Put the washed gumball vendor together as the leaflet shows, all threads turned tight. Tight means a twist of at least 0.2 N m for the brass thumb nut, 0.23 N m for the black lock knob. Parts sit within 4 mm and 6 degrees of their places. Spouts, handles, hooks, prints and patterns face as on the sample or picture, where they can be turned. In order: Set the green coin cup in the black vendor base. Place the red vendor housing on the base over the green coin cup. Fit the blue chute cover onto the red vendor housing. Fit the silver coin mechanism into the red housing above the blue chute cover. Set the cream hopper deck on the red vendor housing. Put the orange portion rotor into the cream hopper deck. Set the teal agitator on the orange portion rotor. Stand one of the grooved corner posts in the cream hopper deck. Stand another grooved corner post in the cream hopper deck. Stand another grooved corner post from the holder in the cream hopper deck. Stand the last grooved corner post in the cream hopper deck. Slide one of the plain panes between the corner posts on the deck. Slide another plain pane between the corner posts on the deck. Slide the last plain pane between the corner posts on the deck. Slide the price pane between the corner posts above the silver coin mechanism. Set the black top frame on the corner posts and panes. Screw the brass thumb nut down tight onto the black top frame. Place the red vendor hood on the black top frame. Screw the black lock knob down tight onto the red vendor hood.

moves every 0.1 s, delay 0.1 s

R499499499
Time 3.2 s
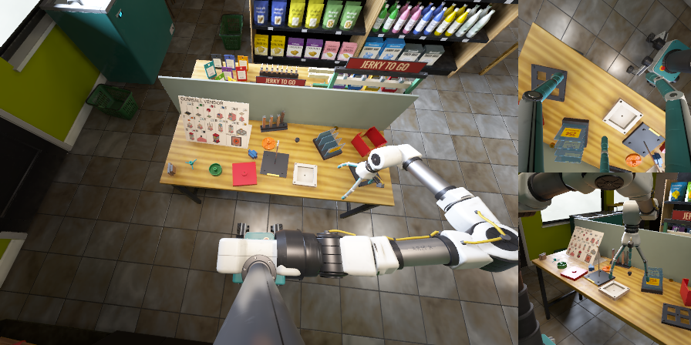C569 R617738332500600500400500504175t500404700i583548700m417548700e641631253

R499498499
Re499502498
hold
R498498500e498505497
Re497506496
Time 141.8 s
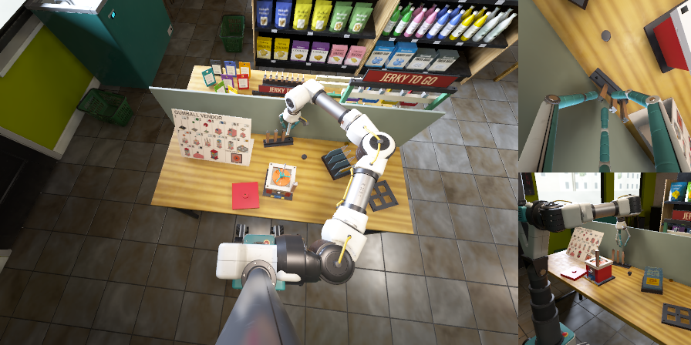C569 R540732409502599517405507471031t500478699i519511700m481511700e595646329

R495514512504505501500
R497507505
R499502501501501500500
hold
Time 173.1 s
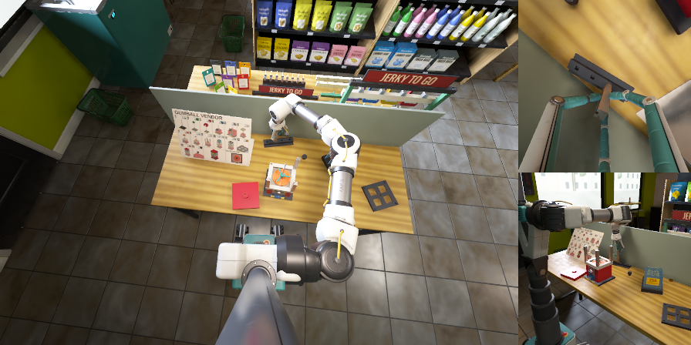C569 R526758415502598517401504490019t500486700i515509700m486508700e578659336

Rt500506497i487493495m512493495
R499497498i489494496m511495496
R499488498
R499477498500497500500i489495497
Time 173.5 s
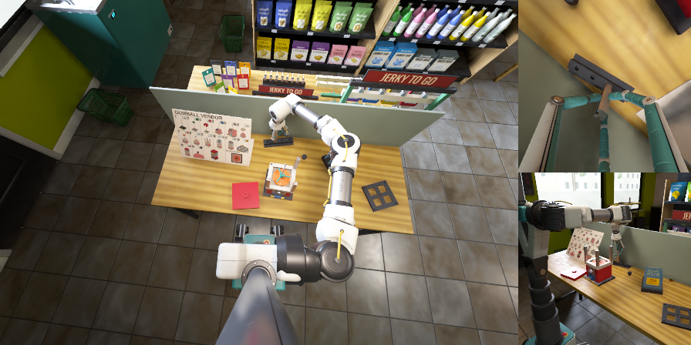C569 R526757415502598517401504490016t500486699i514507699m487506699e578659336

R498470494499488498500
R497469489498478496500
R496474485497468493500
R496481482497461492500e504486499
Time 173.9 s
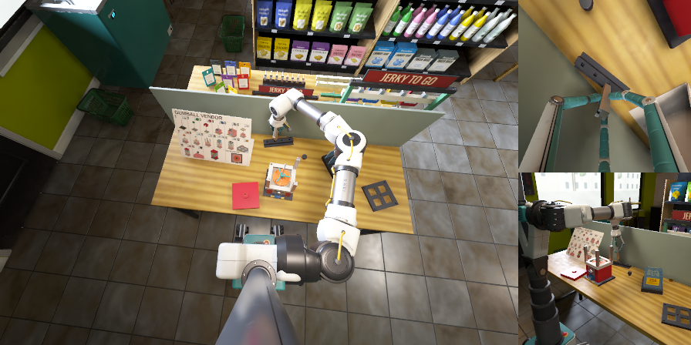C569 R526749414502599517403506477016t500486699i514507699m487507699e580654336

R496485481496457492500
R496487481496457492500
R496486481495457493500
R496487481495456493500
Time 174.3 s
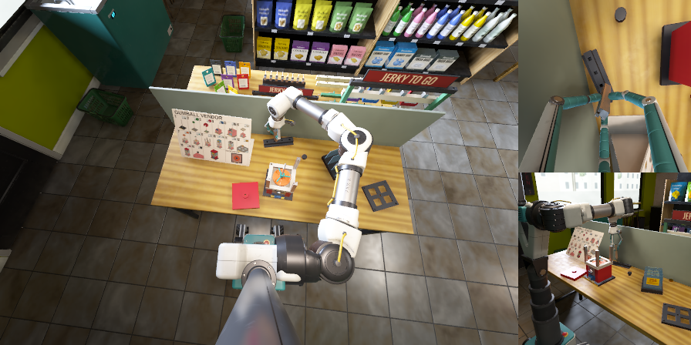C569 R525742406504599514432513428016t500486699i514507699m488507699e582649335

R496486481495456493500i488496496m511496496
R496487481495456493500
R495487481495457494500
R495487481494456494500
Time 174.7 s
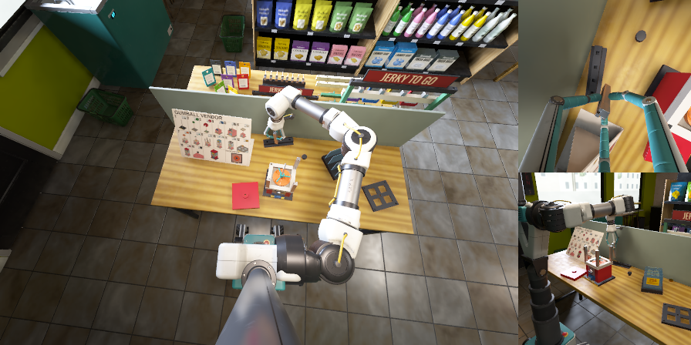C569 R524738400506599510481511403016t500487698i513508699m487507699e584646334

R496486481494456495500
R496486480494456495500
R496487481494457495500e502491498
R496487480494457495500
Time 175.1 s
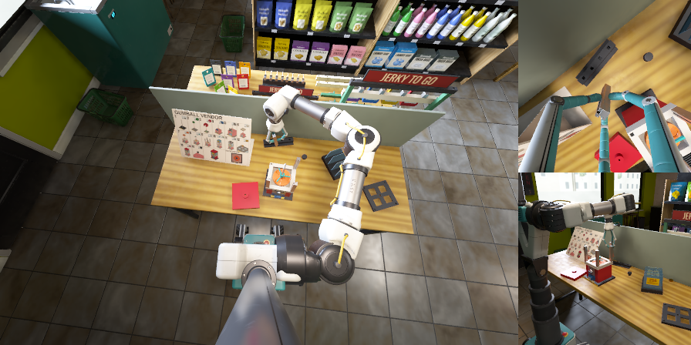C569 R523734393508599507535504407016t500487698i513508699m487507699e585644333

R495487481494456496500
R496487481493456497500
R496487481493456497500
R496487481493456497500
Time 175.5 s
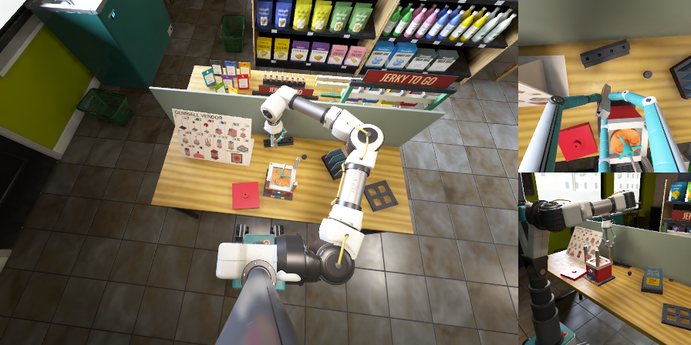C569 R522730386509599504579495439016t500487698i513508699m487507699e586641333

R495487480493456497500m512497496
R495486481493456498500
R496487481492457498500
R496487481492457498500
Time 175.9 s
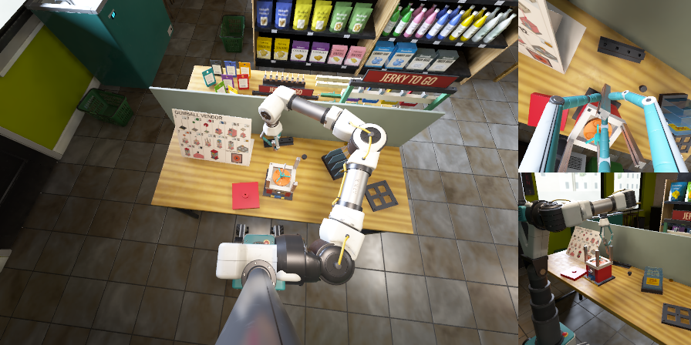C569 R520726380511599502598489483016t500487698i514508699m488507699e587640332

R496487481492456498500e502494498
R495486481492456499500e502494498
R496487481492456499500e502494498
R495487481491457500500
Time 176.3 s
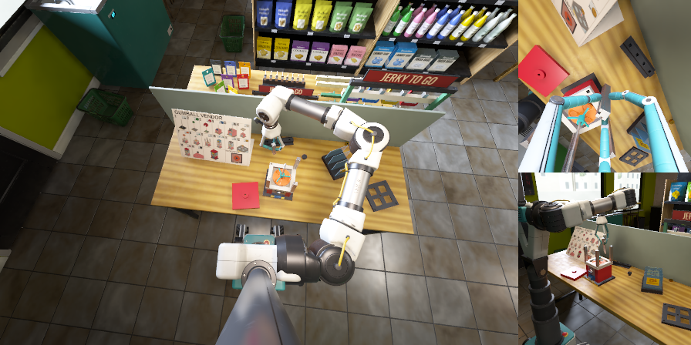C569 R519721373513599499592489538016t500487698i514508699m488507699e587637331

R496488481491457500500
R495491481491457500500
R496495481491458500500
R496499482492461501500
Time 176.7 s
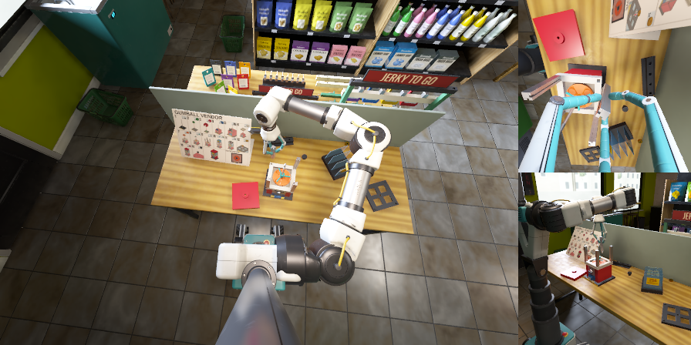C569 R518717366515599495554496584016t500487698i514508699m488507699e587636331

R497504486493470501500
R498509491495480500500
R498508495498490500500
R498505498499496500500t500504499i487496496
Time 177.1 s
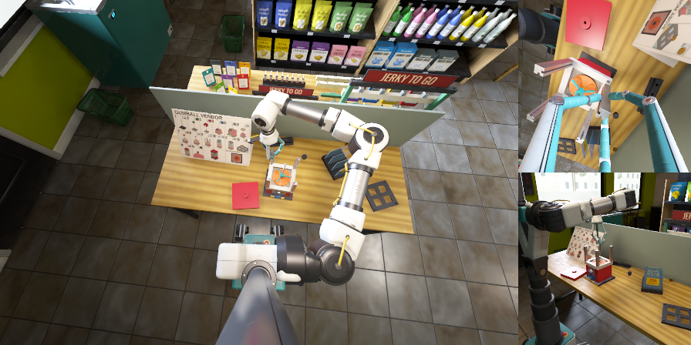C569 R517719362516598493521504598016t500487698i514508699m488507699e587638332

hold
R499499499500500500500
hold
hold
R500499498502501503500
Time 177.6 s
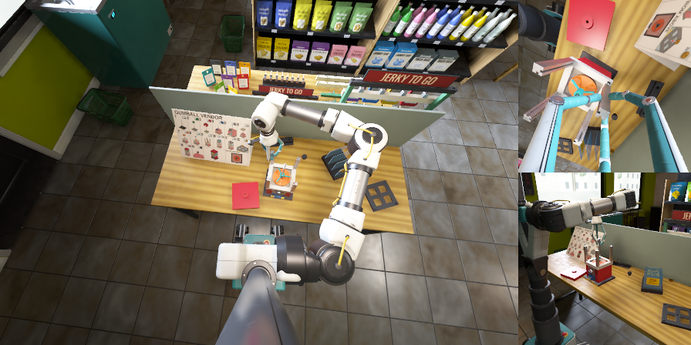C569 R517720361516598493519504598016t500487699i513508700m488507699e587639332

R501501498504502505500
R502504498
R500507499
R498508499
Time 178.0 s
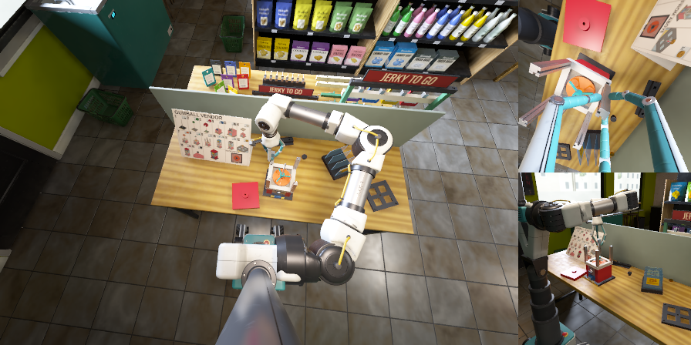C569 R518721361512599496521502598016t500487699i513508700m488507699e590640330

R498507499
R499505499
hold
hold
